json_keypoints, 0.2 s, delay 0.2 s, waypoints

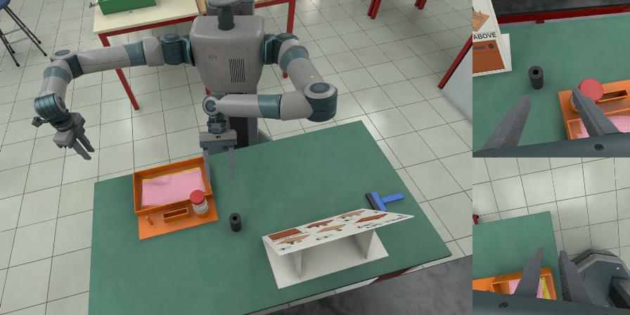R 537 -521 207, 0 0 -100, -100 0 0, 26. L 611 13 199, 62 5 -78, 25 -96 13, 73. Base. Camera 1145 173 1096, -57 -10 -82, -9 99 -6
{"right": {"points": [536.3, -520.9, 327.4, 559.7, -520.6, 207.5, 513.4, -520.7, 207.4]}, "left": {"points": [536.3, 6.4, 293.2, 622.4, -31.9, 205.6, 599.4, 57.3, 193.3]}, "base": [0.0, 0.0, 0.000]}

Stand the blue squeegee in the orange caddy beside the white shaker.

{"right": {"points": [534.6, -522.0, 327.2, 559.2, -521.5, 207.5, 512.9, -521.6, 207.0]}, "left": {"points": [539.6, 120.6, 288.3, 622.5, 84.6, 196.8, 578.3, 162.9, 173.2]}, "base": [0.5, 0.9, 0.000]}
